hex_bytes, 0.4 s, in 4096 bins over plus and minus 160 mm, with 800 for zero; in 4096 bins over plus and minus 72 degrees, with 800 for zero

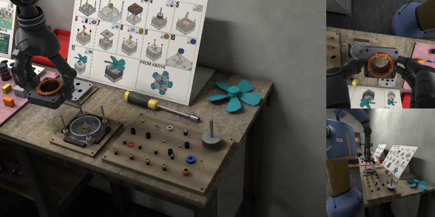R -334 654 945, -1 100 0, -91 -1 41, 82, tips 0 -52 176, 15 52 178, -15 52 178. Camera 766, -5 62 79, 100 7 0

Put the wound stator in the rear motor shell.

7A84CE7C380C7FF83D8FF800800800800800800800800800
